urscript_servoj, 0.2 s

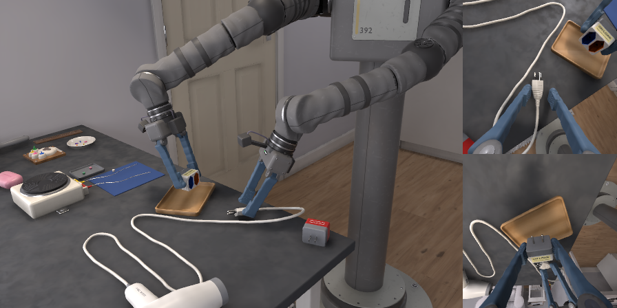R joints 90 -1 121 61 59 95 9, 615 -404 68, 6 35 -93, -99 14 -1, 48. L joints 69 -16 -88 34 -116 59 -26, 629 -231 28, 19 -42 -89, -85 -52 7, 38. Camera 1461 108 545, -84 -38 -39, -39 92 -5
servoj([1.5770, -0.0221, 2.1145, 1.0659, 1.0356, 1.6560, 0.1542]) # right
rq_move(156) # right
servoj([1.1969, -0.2839, -1.5403, 0.5888, -2.0162, 1.0380, -0.4511]) # left
rq_move(176) # left

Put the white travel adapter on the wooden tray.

rq_move(176) # right
servoj([1.2026, -0.2707, -1.5444, 0.6159, -2.0217, 1.0433, -0.4349]) # left
